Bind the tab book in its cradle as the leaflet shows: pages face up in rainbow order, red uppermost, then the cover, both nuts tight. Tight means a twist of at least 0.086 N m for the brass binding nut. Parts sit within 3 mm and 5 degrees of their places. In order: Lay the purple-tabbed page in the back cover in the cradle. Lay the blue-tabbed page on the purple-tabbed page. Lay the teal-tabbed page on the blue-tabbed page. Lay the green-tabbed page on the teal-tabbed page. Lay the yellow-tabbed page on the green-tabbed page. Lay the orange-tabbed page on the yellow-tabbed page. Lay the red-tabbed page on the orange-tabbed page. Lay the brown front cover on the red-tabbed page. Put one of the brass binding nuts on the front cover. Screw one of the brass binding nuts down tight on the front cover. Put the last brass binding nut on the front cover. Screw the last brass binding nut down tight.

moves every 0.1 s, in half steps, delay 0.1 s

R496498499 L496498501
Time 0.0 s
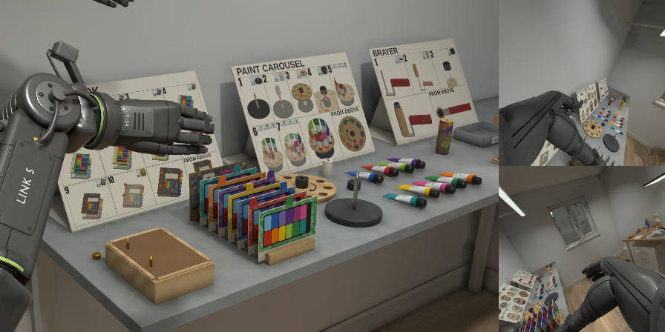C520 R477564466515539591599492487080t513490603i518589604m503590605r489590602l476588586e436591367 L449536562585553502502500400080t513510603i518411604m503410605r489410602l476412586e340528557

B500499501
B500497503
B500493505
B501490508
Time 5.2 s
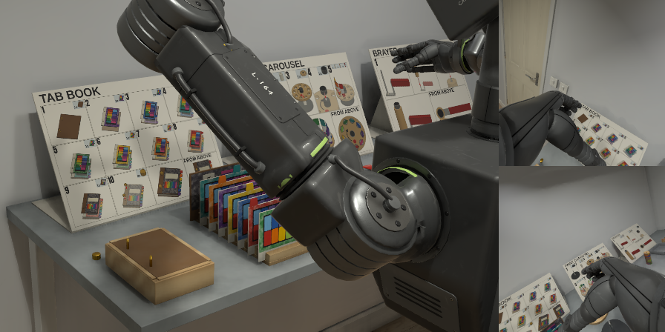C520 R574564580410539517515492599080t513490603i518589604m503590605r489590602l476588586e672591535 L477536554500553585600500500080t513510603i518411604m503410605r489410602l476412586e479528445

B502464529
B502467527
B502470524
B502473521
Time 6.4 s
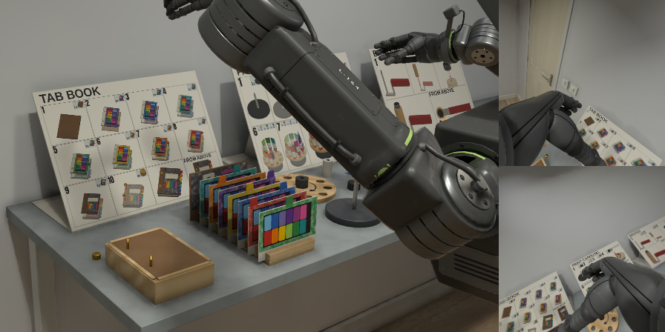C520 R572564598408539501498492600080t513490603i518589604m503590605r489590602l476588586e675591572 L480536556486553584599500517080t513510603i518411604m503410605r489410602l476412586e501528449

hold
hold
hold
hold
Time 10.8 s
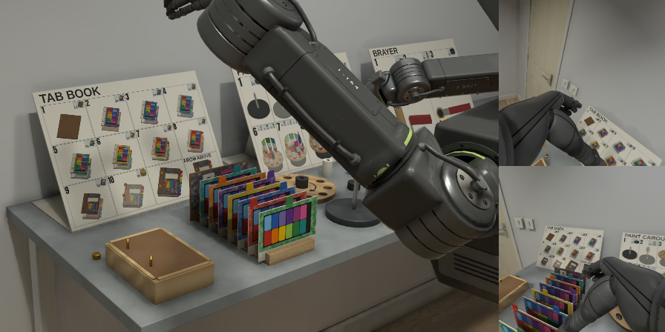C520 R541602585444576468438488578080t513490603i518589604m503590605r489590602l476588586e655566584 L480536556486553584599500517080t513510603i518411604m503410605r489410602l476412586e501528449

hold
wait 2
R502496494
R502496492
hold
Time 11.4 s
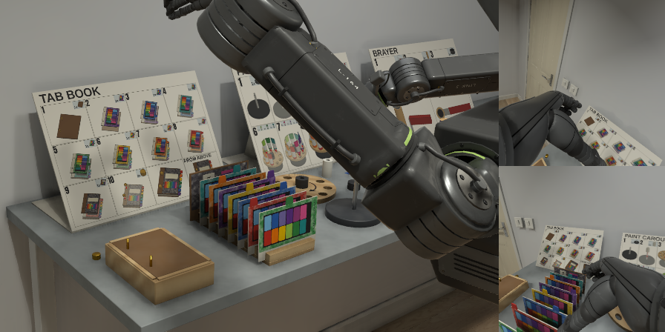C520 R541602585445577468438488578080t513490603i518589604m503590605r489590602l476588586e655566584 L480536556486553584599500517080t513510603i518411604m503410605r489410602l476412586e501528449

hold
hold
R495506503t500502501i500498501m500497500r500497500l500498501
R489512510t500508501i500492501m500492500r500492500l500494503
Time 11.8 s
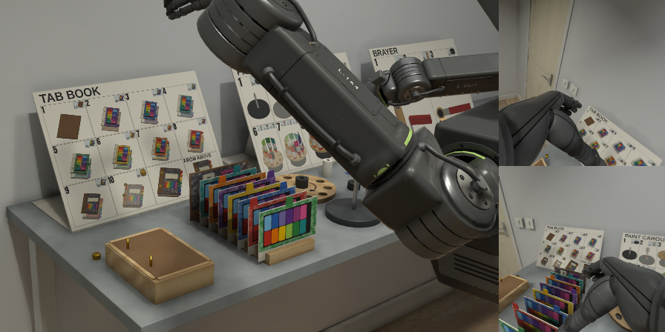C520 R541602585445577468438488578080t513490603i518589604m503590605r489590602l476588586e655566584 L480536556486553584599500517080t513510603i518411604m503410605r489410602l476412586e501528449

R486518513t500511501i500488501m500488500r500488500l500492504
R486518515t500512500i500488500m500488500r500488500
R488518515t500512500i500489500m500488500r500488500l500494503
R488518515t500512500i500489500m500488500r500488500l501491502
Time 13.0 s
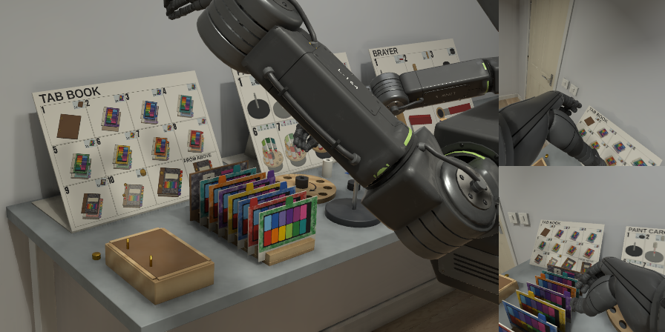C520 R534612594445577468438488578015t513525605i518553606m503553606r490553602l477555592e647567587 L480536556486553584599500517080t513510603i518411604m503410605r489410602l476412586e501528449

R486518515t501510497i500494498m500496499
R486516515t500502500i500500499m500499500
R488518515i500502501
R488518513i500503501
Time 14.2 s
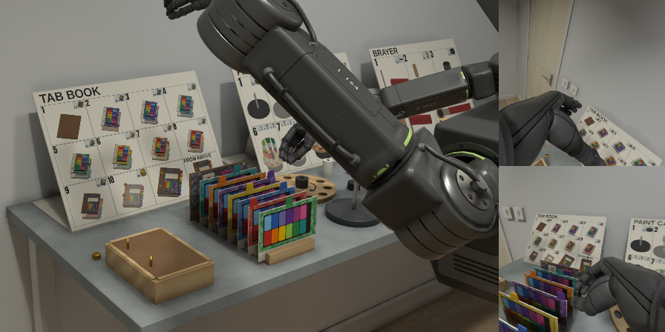C520 R527622599445577468438488578011t513527604i518551605m503551605r490551602l477554592e638569589 L480536556486553584599500517080t513510603i518411604m503410605r489410602l476412586e502528449

R492512492
R492510492
R494510492
R493506494
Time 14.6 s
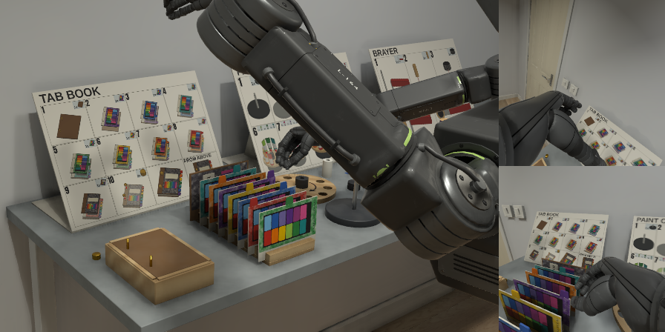C520 R525624598445577468438488578011t513527604i518551605m503551605r490551602l477554592e636571589 L480536556486553584599500517080t513510603i518411604m503410605r489410602l476412586e502528449

hold
hold
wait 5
R490514491
R481528485
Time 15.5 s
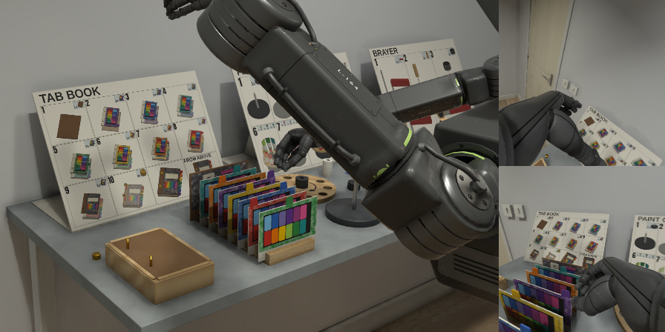C520 R524625598445577468438488578011t513527604i518551605m503551605r490551602l477554592e635572590 L480536556486553584599500517080t513510603i518411604m503410605r489410602l476412586e501528449

R477534484499500502500
R479530484t500502500i500498500m500497500r500497500l500496500
R483524487t500505500i500495500m500495500r500494500l500494500
R487518488l500494500
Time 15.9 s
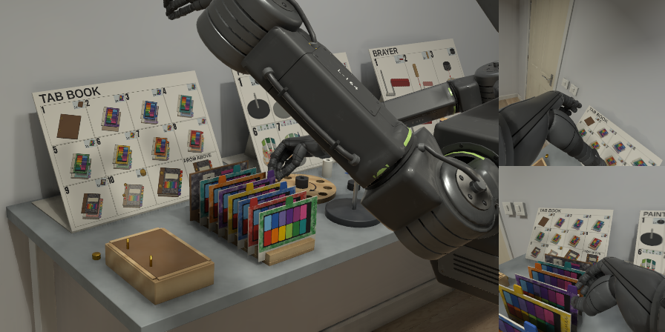C520 R521630596444576468438488578010t513528604i518551605m503551605r490551602l477553592e631577590 L480536556486553584599500517080t513510603i518411604m503410605r489410602l476412586e501528449

R492510492t500504500i500495500m500495500r500494500l500494500
Rt500504500i500495500m500495500r500495500l500495500
Rt500504500i500495500
Rt500505498i500496498m500499499r500496500l500496499
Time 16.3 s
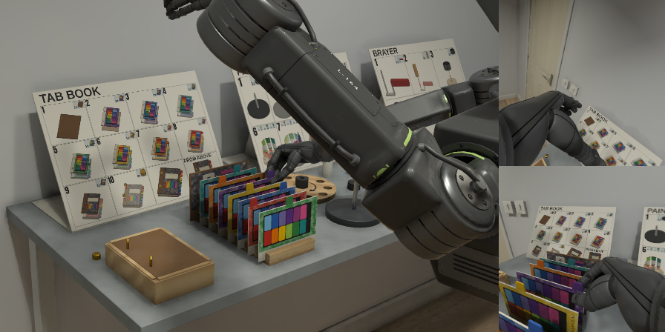C520 R519633595444576468438487578000t513532605i518545606m503545605r489544603l477545592e629579590 L480536556486553584599500517080t513510603i518411604m503410605r489410602l476412586e502528449

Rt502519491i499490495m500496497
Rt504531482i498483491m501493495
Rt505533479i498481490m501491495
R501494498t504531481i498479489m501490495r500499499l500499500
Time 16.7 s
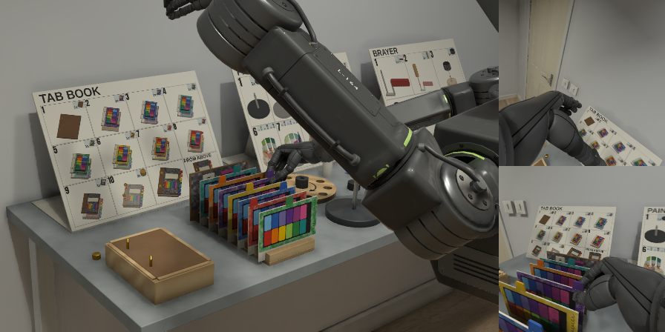C520 R519633595444576468438487578000t513536603i518545605m503544605r489540603l476542591e629579590 L480536556486553584599500517080t513510603i518411604m503410605r489410602l476412586e501528449

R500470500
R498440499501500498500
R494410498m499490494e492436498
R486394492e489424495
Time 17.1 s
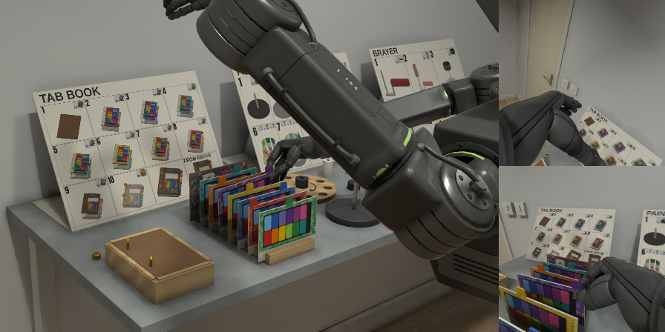C520 R518629595444576468438488578000t514537603i518545606m506544605r489539602l476541591e630576590 L480536556486553584599500517080t513510603i518411604m503410605r489410602l476412586e502528449

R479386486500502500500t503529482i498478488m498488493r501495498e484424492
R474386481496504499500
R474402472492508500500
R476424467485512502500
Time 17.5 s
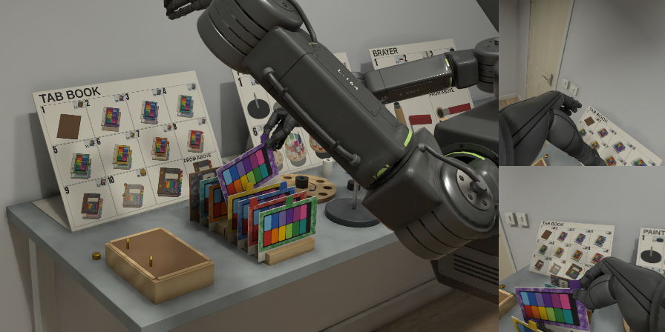C520 R515610594444577468439488579000t515537603i518545606m508544605r489538602l476541591e628563589 L480536556486553584599500517080t513510603i518411604m503410605r489410602l476412586e502528449

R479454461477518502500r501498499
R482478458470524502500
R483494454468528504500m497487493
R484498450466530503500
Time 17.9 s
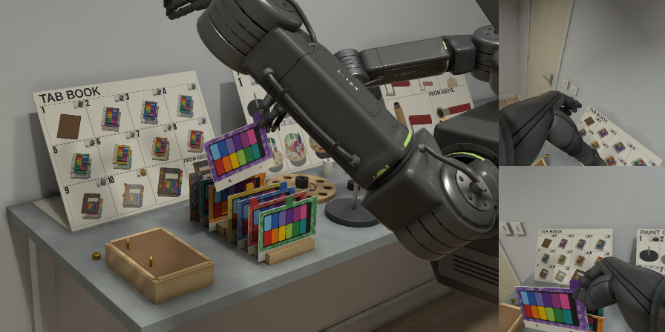C520 R511600588440572465448499585000t515537603i518545606m508544605r490538602l476541591e625559588 L480536556486553584599500517080t513510603i518411604m503410605r489410602l476412586e502528449

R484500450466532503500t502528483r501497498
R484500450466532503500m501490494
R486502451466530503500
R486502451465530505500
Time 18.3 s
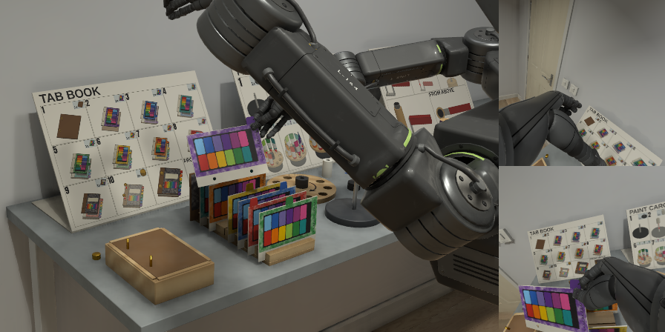C520 R508599579431563463465516592000t515537603i518545606m502543605r490536601l476541591e620560588 L480536556486553584599500517080t513510603i518411604m503410605r489410602l476412586e502528449

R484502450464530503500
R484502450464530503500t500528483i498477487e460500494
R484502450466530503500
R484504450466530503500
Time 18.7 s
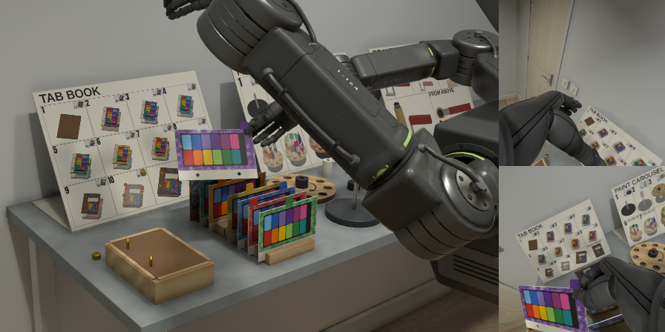C520 R505599571423553464482536591000t515537603i518545606m504543605r490537601l476541591e614561587 L480536556486553584599500517080t513510603i518411604m503410605r489410602l476412586e502528449

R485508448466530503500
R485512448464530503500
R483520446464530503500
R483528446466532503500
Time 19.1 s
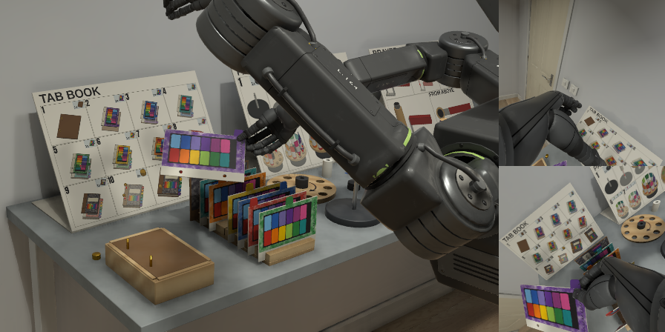C520 R501601562416544469498555583000t515537603i517545606m504543605r490536601l476541591e606563586 L480536556486553584599500517080t513510603i518411604m503410605r489410602l476412586e501528449

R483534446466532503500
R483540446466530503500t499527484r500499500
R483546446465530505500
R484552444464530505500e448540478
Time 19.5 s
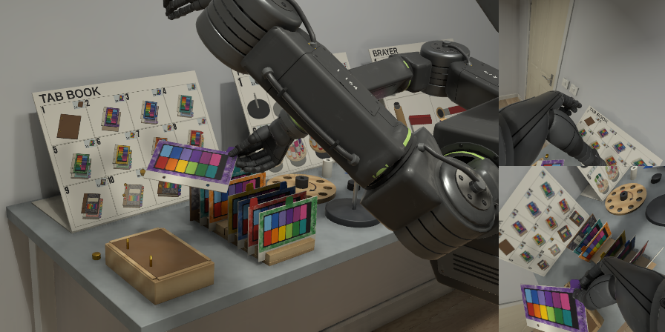C520 R498606553410536478512572569000t515537603i517545606m504543605r490536601l476541591e598568583 L480536556486553584599500517080t513510603i518411604m503410605r489410602l476412586e501528449

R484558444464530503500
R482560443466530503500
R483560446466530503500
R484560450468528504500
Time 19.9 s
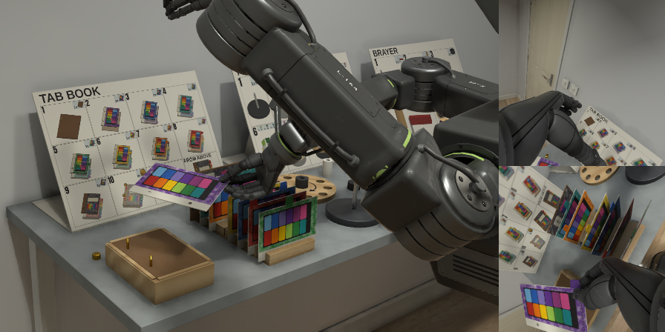C520 R494616544405530488521585548000t515537603i517545606m504543605r490536601l476541591e589575579 L480536556486553584599500517080t513510603i518411604m503410605r489410602l476412586e502528449

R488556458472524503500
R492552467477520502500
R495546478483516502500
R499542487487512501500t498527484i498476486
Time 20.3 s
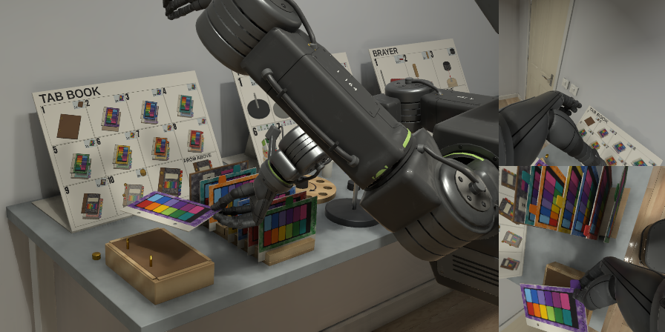C520 R491627536404527498525592528000t515537603i517545606m504543605r490536601l476541591e583585575 L480536556486553584599500517080t513510603i518411604m503410605r489410602l476412586e502528449

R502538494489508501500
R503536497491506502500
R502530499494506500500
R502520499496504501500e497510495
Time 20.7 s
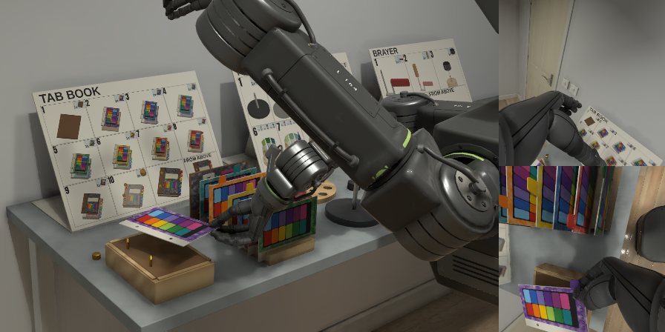C520 R491634535404526502526594520000t515537603i518545606m504543605r490537601l476541591e582591573 L480536556486553584599500517080t513510603i518411604m503410605r489410602l476412586e502528449

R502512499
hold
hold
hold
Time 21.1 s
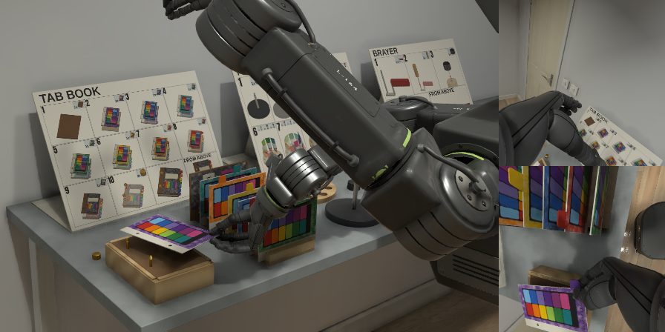C520 R491637535404526503526595517000t515537603i518545606m504543605r490537601l476541591e582592573 L480536556486553584599500517080t513510603i518411604m503410605r489410602l476412586e502528449

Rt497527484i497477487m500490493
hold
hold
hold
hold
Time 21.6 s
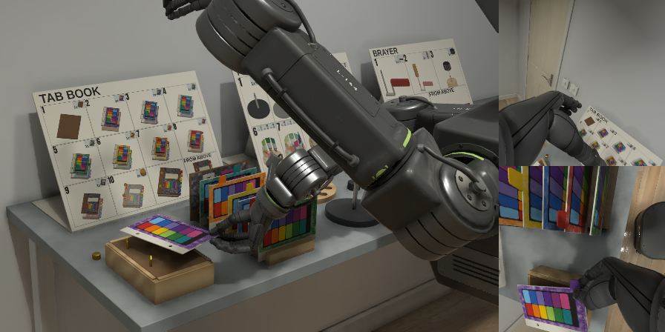C520 R491637535404526503526595517000t515537603i518545606m506543605r490537601l476541591e582592573 L480536556486553584599500517080t513510603i518411604m503410605r489410602l476412586e502528449

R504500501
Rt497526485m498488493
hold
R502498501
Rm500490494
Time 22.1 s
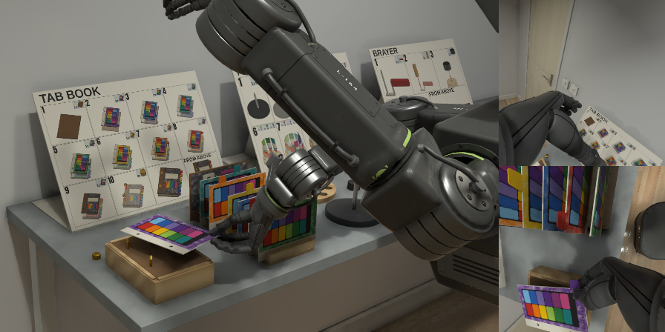C520 R491637535404526503526595517000t514537603i518545606m504543605r490537601l476541591e582592573 L480536556486553584599500517080t513510603i518411604m503410605r489410602l476412586e502528449

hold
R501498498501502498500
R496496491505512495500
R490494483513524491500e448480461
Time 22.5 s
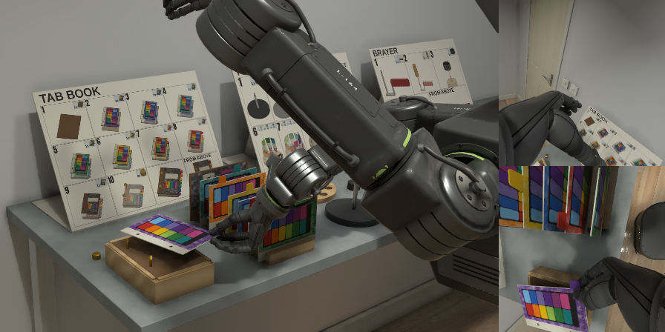C520 R491637535404527504527595517000t514537603i518545606m504543605r490537602l476541591e582592573 L480536556486553584599500517080t513510603i518411604m503410605r489410602l476412586e502528449

R486492476517532490500e430466444
R484492473517534490500e426458435
R482494475515528491500e441466441
R483496477510520492500e454474448
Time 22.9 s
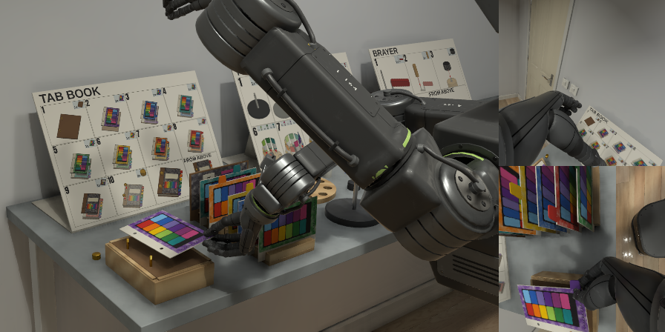C520 R488636532407531522535591520000t514537603i518545606m504543605r490537602l476541591e572587565 L480536556486553584599500517080t513510603i518411604m503410605r489410602l476412586e502528449

R484500481e467484460
R487502486t496526485r501497498e478484473
R492502492e488486484
R495500495e489484487
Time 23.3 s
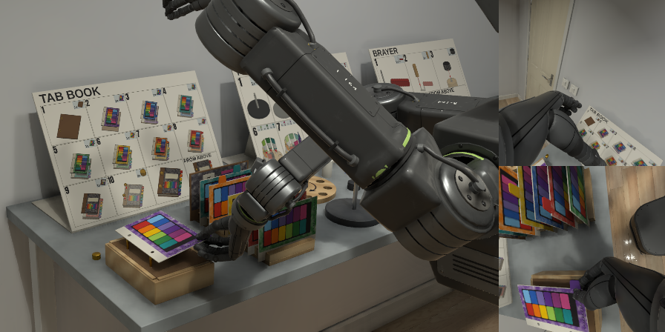C520 R485637529411532531540589521000t514537603i518545606m504543605r490537601l476541591e565583557 L480536556486553584599500517080t513510603i518411604m503410605r489410602l476412586e502528449

hold
R502498499
hold
hold
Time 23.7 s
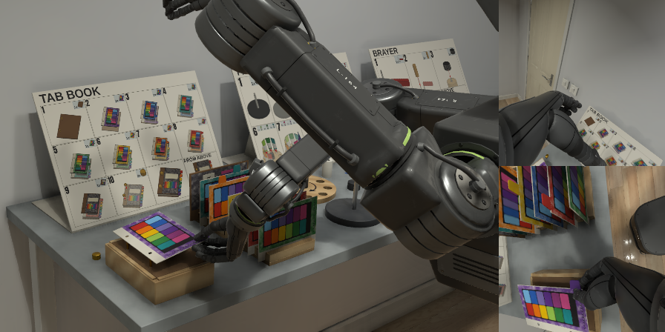C520 R484637529411533531540589521000t514537603i518545606m504543605r490537601l476541591e564581556 L480536555486553584599500517080t513510603i518411604m503410605r489410602l476412586e501527449

hold
R504498499
hold
R506500500
R504504501
R504506501
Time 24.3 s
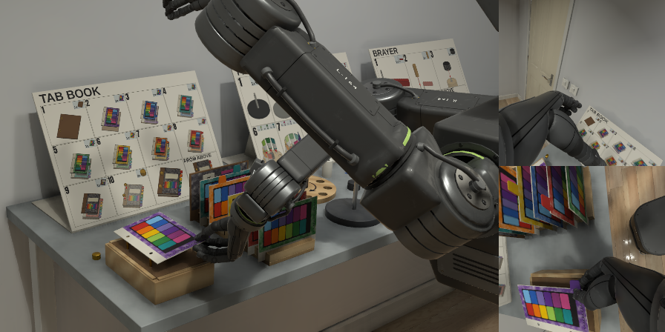C520 R485637528411533531540589521000t514537603i518545606m504543605r490537601l476541591e564581556 L480536555486553584599500517080t513510603i518411604m503410605r489410602l476412586e501527449

R502508501
R502506499502498499500
R502506499505498497500e497514495
R502504499503500497500e501520498
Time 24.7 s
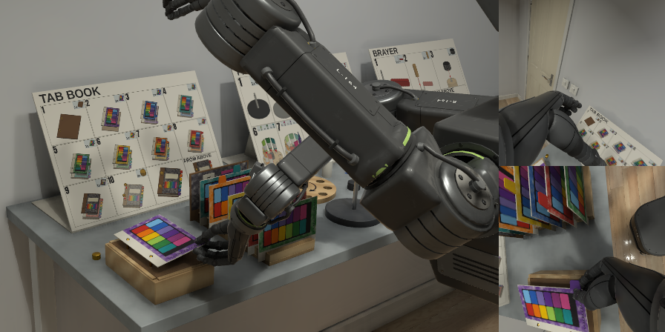C520 R485638529411533531540589522000t514537603i518545606m504543605r490537601l476541591e564582556 L480536556486553584599500517080t513510603i518411604m503410605r489410602l476412586e501527449

R502502499503500497500e501520498
R502500501e501516498
hold
hold
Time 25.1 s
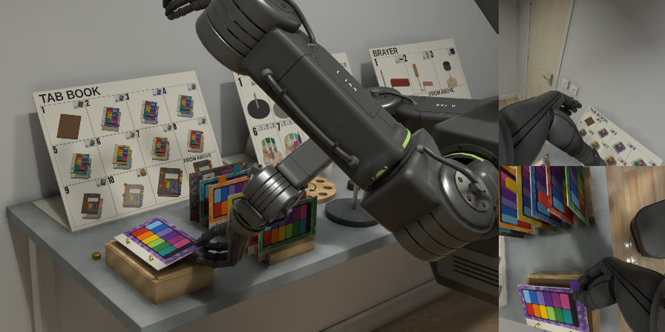C520 R485639528411534531542588523000t514537603i518545606m504543605r490537601l476541591e564585556 L480536556486553584599500517080t513510603i518411604m503410605r489410602l476412586e502528449

hold
Ri497476486r501496497
hold
hold
Rt497514494i499487494m500495497r500498499
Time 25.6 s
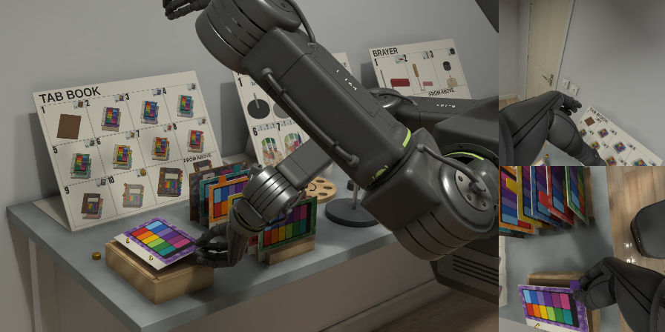C520 R485639529411534531542588524000t514537603i518545606m504543605r491537601l476541591e564585556 L480536556486553584599500517080t513510603i518411604m503410605r489410602l476412586e502528449

Rt500499500i501500500m500500501r500500501
Ri500501500m500501500r500501500l500501500
Rt500499500i499502500m500502500r500502500l500502500
Rt499499500i499502500m500502499r500503500l500503500
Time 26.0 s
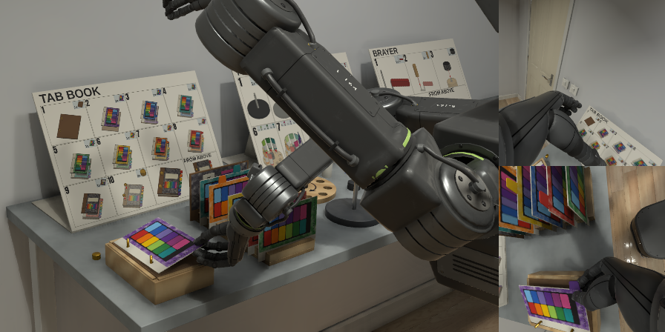C520 R485639529411534531542588524000t515534604i519546606m504544606r491538602l476541591e564585556 L480536555486553584599500517080t513510603i518411604m503410605r489410602l476412586e502528449

Rt499498500i499502500m500503500r500503500l500504500
Rt499497499i499502499r500503500
Rt500499500m500501500
Ri500501500r500501500
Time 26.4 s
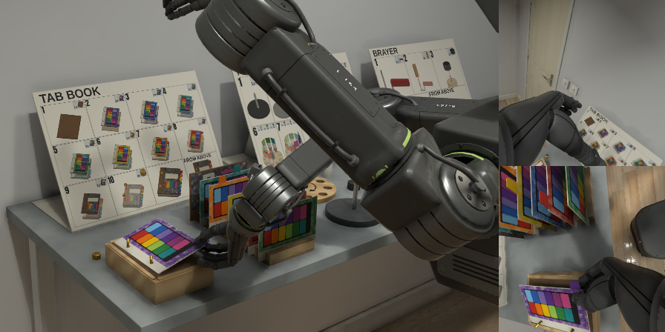C520 R485639529411534531542588524002t514533604i518549606m504547605r491541601l476544591e564585556 L480536556486553584599500517080t513510603i518411604m503410605r489410602l476412586e502528449

hold
R509500498m500501500l500501500
R518502494e499490502
R527506491t500497500i500502500m500503500r500507501l499506500e501482504
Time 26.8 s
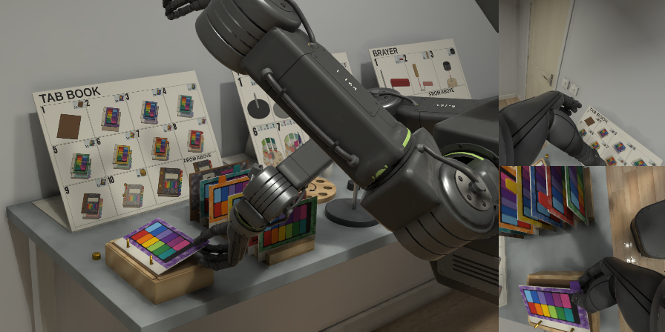C520 R485639528411534531542588524004t514532604i518550606m504548605r491542601l476546591e564585556 L480536556486553584599500517080t513510603i518411604m503410605r489410602l476412586e502528449

R534508488t499496501i500501500r499508501l499506500e501476504
R539496486500498500500r499508501l500506500e498458501
R543472487505494497500l501503500e498436499
R538438489512486495500t499499500e502406499
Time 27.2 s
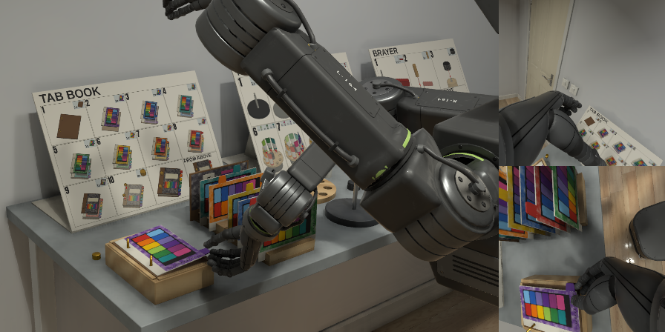C520 R491640526411534530541588524009t513529605i518551606m504550605r490550602l476552591e564581556 L480536556486553584599500517080t513510603i518411604m503410605r489410602l476412586e502528449

R525404498520478495500e511380497
R518392509525472492500t500499500e520370493
R519400524527468491500e533372494
R527424538529466491500e544398507
